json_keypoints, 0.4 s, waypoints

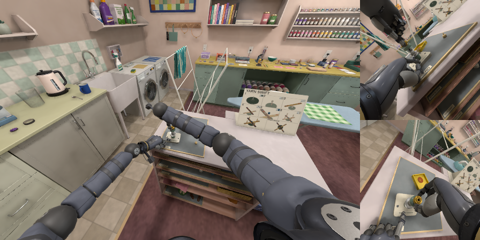R 666 -141 114, 0 1 -100, 64 -77 0, 11, tips 14 28 124, 16 65 125, 7 43 65, -10 41 57, -21 41 52. L 620 -57 3, 22 -33 -92, -53 75 -40, 0, tips 33 -78 95, 29 -110 122, 6 -40 64, -9 -37 59, -22 -37 54. Base. Head -17 40. Camera 129 -23 629, 73 -23 -64, -29 -96 0
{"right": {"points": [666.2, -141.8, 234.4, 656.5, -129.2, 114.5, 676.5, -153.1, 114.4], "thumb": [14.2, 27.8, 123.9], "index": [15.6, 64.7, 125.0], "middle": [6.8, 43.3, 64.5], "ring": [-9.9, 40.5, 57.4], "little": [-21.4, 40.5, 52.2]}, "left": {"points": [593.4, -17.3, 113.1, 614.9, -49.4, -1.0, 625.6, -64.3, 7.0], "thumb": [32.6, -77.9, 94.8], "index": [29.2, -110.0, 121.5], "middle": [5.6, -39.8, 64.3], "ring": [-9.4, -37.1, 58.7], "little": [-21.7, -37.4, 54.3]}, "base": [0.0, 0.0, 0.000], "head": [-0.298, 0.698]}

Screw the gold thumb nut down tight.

{"right": {"points": [669.4, -142.8, 233.0, 653.0, -133.8, 113.2, 684.5, -150.4, 112.9], "thumb": [14.2, 24.8, 123.9], "index": [15.6, 67.7, 125.0], "middle": [6.8, 43.3, 65.8], "ring": [-9.4, 39.9, 58.1], "little": [-21.3, 39.7, 53.1]}, "left": {"points": [594.5, -19.7, 99.7, 612.7, -46.6, -16.3, 623.6, -61.9, -9.3], "thumb": [32.6, -78.5, 94.8], "index": [27.0, -87.7, 127.0], "middle": [5.6, -39.8, 64.2], "ring": [-9.4, -37.2, 58.6], "little": [-21.6, -38.0, 54.0]}, "head": [-0.296, 0.698]}
